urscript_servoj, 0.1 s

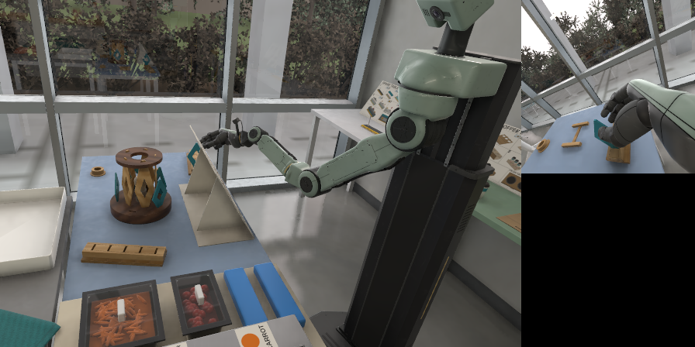R joints 85 38 67 30 -43 42, 278 -812 898, 82 -34 -47, -40 -92 -3, 20, tips 20 37 149, 31 76 150, 8 75 150, -13 48 79. Torso joints 525. Base. Camera 917 480 1486, -54 -72 -44, -83 55 11
servoj([1.4873, 0.6640, 1.1608, 0.5236, -0.7563, 0.7350])
rq_move(212)
set_thumb([0.020, 0.037, 0.149])
set_index([0.031, 0.076, 0.150])
set_middle([0.008, 0.075, 0.150])
set_ring([-0.013, 0.048, 0.079])
set_torso([0.525])
set_base([0.000, 0.000, 0.0000])

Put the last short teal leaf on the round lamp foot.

servoj([1.4725, 0.6666, 1.1118, 0.5273, -0.7071, 0.7223])
set_thumb([0.020, 0.036, 0.149])
set_ring([-0.013, 0.049, 0.080])
set_base([0.000, 0.000, -0.0005])
